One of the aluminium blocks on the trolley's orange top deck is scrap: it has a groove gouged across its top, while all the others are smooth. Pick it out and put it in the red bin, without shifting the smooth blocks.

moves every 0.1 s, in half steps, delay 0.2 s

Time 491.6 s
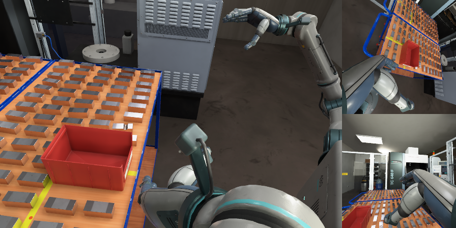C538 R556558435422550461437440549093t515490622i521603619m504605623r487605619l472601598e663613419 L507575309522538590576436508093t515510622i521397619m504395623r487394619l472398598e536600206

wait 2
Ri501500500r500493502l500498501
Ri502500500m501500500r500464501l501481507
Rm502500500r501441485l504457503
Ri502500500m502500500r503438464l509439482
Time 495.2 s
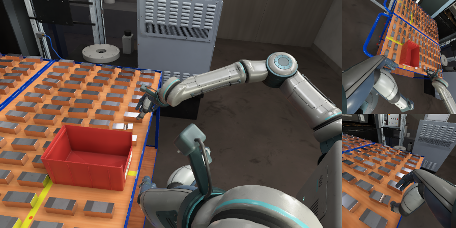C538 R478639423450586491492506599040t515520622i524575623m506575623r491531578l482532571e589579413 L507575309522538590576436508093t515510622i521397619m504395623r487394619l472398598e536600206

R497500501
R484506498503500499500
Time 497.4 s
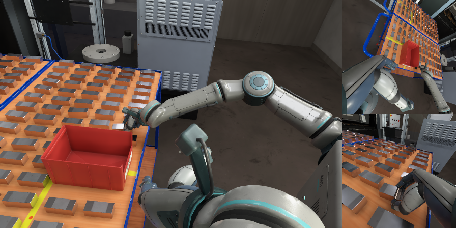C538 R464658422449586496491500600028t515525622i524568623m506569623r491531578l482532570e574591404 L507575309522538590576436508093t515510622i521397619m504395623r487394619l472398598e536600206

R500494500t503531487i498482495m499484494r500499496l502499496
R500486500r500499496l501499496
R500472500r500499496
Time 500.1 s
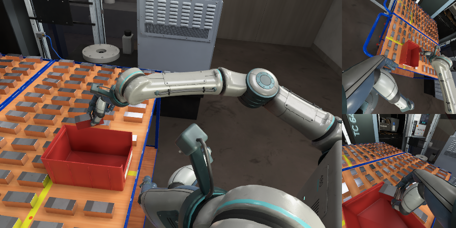C538 R443618381454586479458500591027t515526622i524567623m506568623r492529564l483531556e563582383 L507575309522538590576436508093t515510622i521397619m504395623r487394619l472398598e536600206

R470574445500484500500
R485586473500490500500
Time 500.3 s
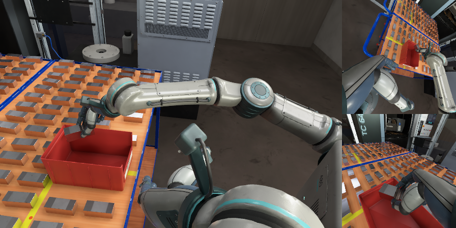C538 R439624372456586475451500587027t516526622i524567623m506568623r492529564l483531556e559587377 L507575309522538590576436508093t515510622i521397619m504395623r487394619l472398598e536600206

R494590493
R499582502
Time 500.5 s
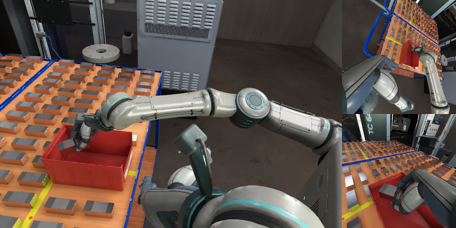C538 R437633368457586474447500585027t516526622i524567623m506568623r492529564l483531556e558592374 L507575309522538590576436508093t515510622i521397619m504395623r487394619l472398598e536600206

R501570503e496532505
R502560501e498532506
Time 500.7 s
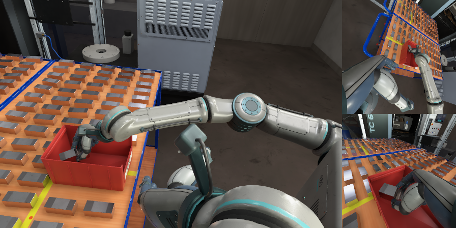C538 R437645368457586473447500585027t516526622i524567623m506568623r492529564l483531556e557595374 L507575309522538590576436508093t515510622i521397619m504395623r487394619l472398598e536600206

R500548500
R499538502
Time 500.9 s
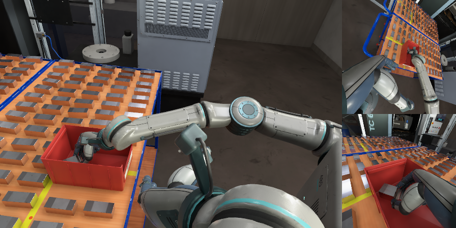C538 R437650368457586473447500585027t516526622i524567623m506568623r492529564l483531556e557599375 L507575309522538590576436508093t515510622i521397619m504395623r487394619l472398598e536600206

R502530501
R502520501
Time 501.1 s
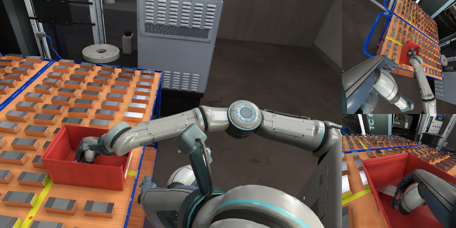C538 R437654368457586473447500585027t516526622i524567623m506568623r492529564l483531556e557601374 L507575309522538590576436508093t515510622i521397619m504395623r487394619l472398598e536600206

R500512500
R500504500
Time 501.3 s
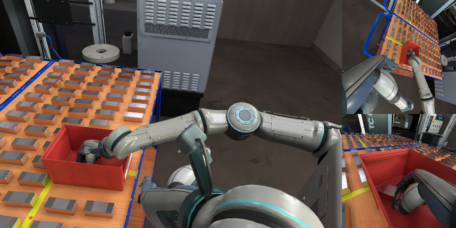C538 R437657368457586473447500585027t516526622i524567623m506568623r492529564l483531556e557602374 L507575309522538590576436508093t515510622i521397619m504395623r487394619l472398598e536600206

hold
hold
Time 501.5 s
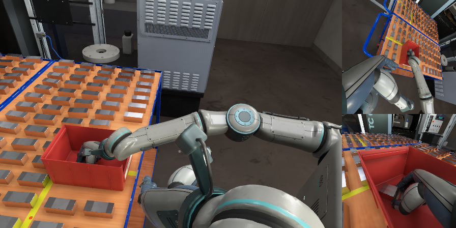C538 R437657368457586473447500585027t516526622i524567623m506568623r492529564l483531556e556602374 L507575309522538590576436508093t515510622i521397619m504395623r487394619l472398598e536600206

R500500500t501514496i499491498m500494498
Rt500505499i500497500m500498500r500500499
Rt500499500i500501500m500501500r499500500
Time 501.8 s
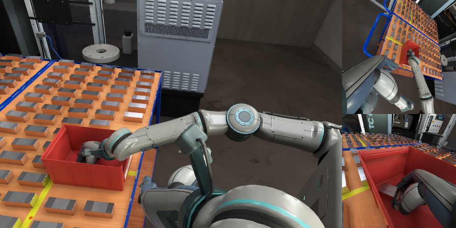C538 R437657368457586473447500585027t516526622i524567623m506568623r492529564l483531556e556602374 L507575309522538590576436508093t515510622i521397619m504395623r487394619l472398598e536600206

Rt500497500i500503500m500503500r499500500
Rt500495500i500505500m500505500r500500499
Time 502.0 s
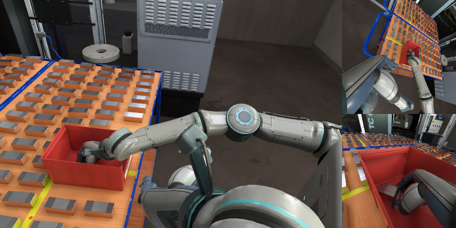C538 R437657368457586473447500585028t515525622i524568624m506568623r492529564l483531556e556602374 L507575309522538590576436508093t515510622i521397619m504395623r487394619l472398598e536600206

Rt500493500i500511500m500508500r500501504l499501504
Rt500496500m500505500r500501506l500500505
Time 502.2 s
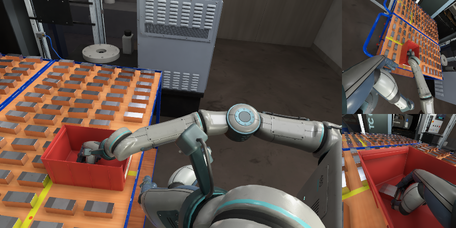C538 R437657368457586473447500585032t515523622i524570624m506570623r492529564l483531557e556602374 L507575309522538590576436508093t515510622i521397619m504395623r487394619l472398598e536600206

Ri500506499l500500507
Rr500499507l500500510
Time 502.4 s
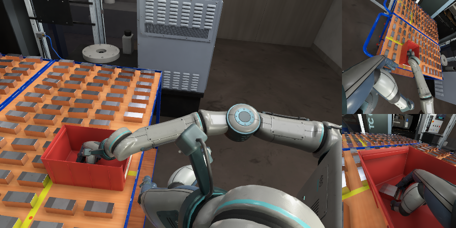C538 R437657368457586473447500585041t515519622i524576624m506575623r492529566l482532558e556602374 L507575309522538590576436508093t515510622i521397619m504395623r487394619l472398598e536600206

Ri500498499m501500500r500500506
Ri500497500
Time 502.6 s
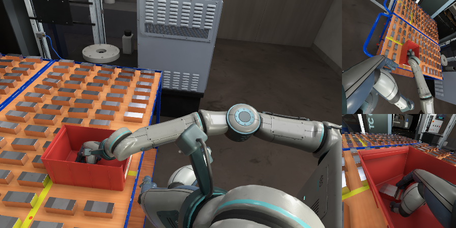C538 R437657368457586473447500585044t515518622i524579623m506576623r492530571l482531564e556602374 L507575309522538590576436508093t515510622i521397619m504395623r487394619l472398598e536600206

Rt500501500i500497500r499501502
R500498500r499501502l500501502
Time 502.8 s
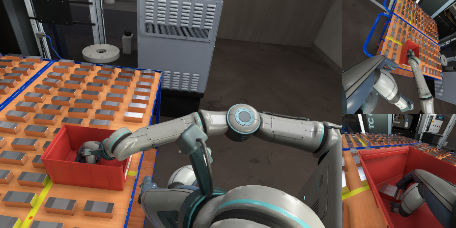C538 R437657368457586473447500585044t515518622i524578623m506576623r492529575l482531568e556602374 L507575309522538590576436508093t515510622i521397619m504395623r487394619l472398598e536600206

R500488500
R500472500r500501501
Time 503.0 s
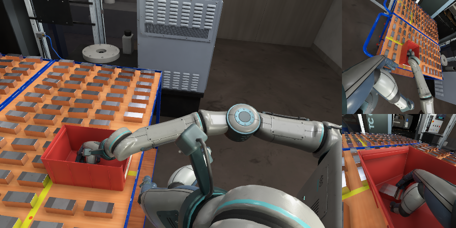C538 R437657368457586473447500585042t515519622i524576623m507576623r492530576l482532569e556602374 L507575309522538590576436508093t515510622i521397619m504395623r487394619l472398598e536600206

R500448500
R501426498l501500501
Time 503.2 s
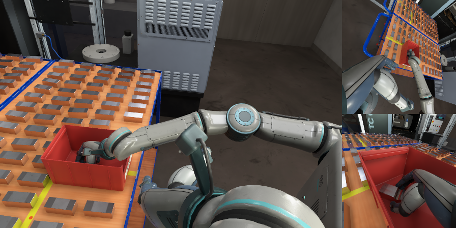C538 R437655368457586473447500585042t515519622i524576623m507576623r491531578l481532570e557601374 L507575309522538590576436508093t515510622i521397619m504395623r487394619l472398598e536600206

R503412499
R504410500t500494500i500506500m500506500e509462505
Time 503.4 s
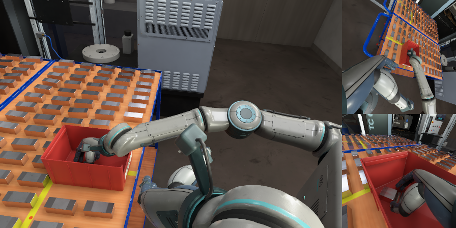C538 R437646368457586473447500585042t515519622i524576623m507576623r491531578l482532570e557597375 L507575309522538590576436508093t515510622i521397619m504395623r487394619l472398598e536600206

R511412500t500488500i500512500m500512500e512462513
R522414500e518454524
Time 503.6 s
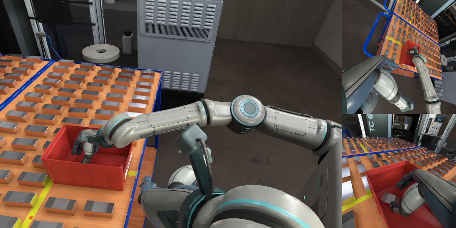C538 R437639368457586473447500585042t515519622i524576623m507576623r492531578l482532570e558592375 L507575309522538590576436508093t515510622i521397619m504395623r487394619l472398598e536600206

R537418497
R552426499
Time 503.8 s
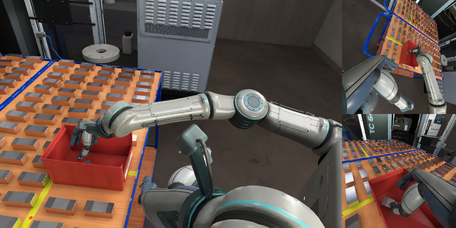C538 R438630368457586473447500585057t515512622i524584623m507584623r492531578l482532570e560587378 L507575309522538590576436508093t515510622i521397619m504395623r487394619l472398598e536600206

R565440498500500500500
R570456497
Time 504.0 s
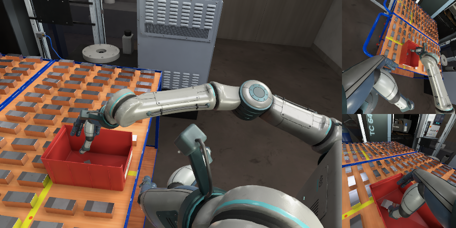C538 R443621368457586474447500585065t515508622i524588623m507587623r492531578l482532570e564580383 L507575309522538590576436508093t515510622i521397619m504395623r487394619l472398598e536600206

R555474498e540468541
R534488500
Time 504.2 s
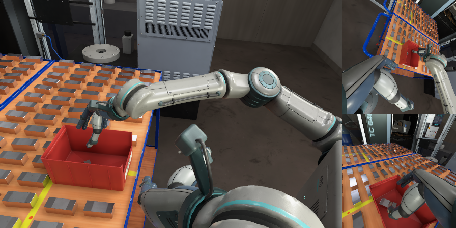C538 R450615368456586474448499585065t515507622i524588623m507588623r492531578l482532570e569574388 L507575309522538590576436508093t515510622i521397619m504395623r487394619l472398598e536600206

R515498499
hold
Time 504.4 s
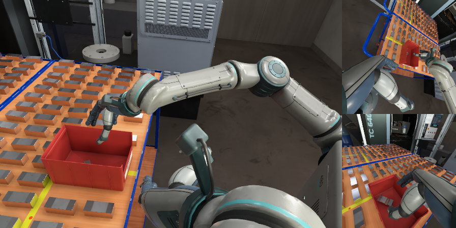C538 R456612367456586474448499585065t515507622i524588623m507588623r492531578l482532570e572572392 L507575309522538590576436508093t515510622i521397619m504395623r487394619l472398598e536600206

hold
hold
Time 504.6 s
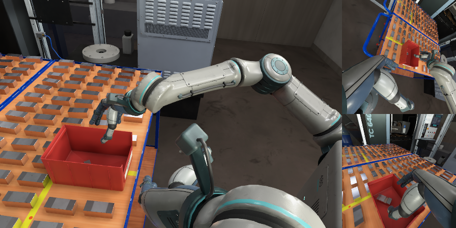C538 R457612367457586473448500585065t515507622i524588623m507588623r492531578l482532570e573572392 L507575309522538590576436508093t515510622i521397619m504395623r487394619l472398598e536600206

hold
hold
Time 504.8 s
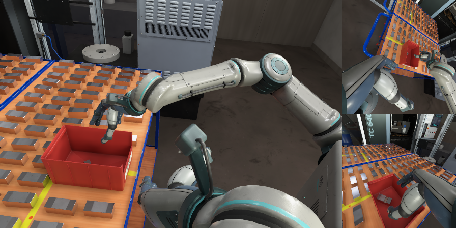C538 R457612367457586473447500585065t515507622i524588623m507588623r492531578l482532570e573572392 L507575309522538590576436508093t515510622i521397619m504395623r487394619l472398598e536600206

hold
hold
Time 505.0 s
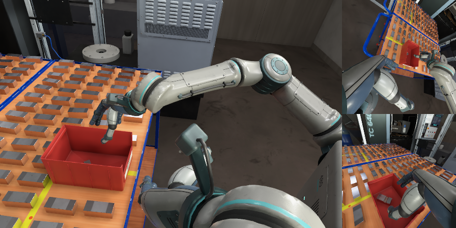C538 R457612367457586473447500585065t515507622i524588623m507588623r492531578l482532570e573572392 L507575309522538590576436508093t515510622i521397619m504395623r487394619l472398598e536600206

hold
hold
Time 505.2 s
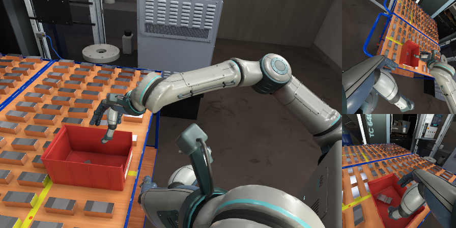C538 R457612367457586473447500585065t515507622i524588623m507588623r492531578l482532570e573572392 L507575309522538590576436508093t515510622i521397619m504395623r487394619l472398598e536600206

hold
hold
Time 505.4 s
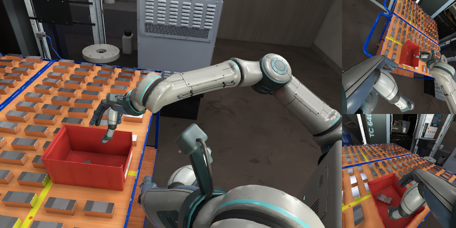C538 R457612367457586473447500585065t515507622i524588623m507588623r492531578l482532570e573572392 L507575309522538590576436508093t515510622i521397619m504395623r487394619l472398598e536600206

done
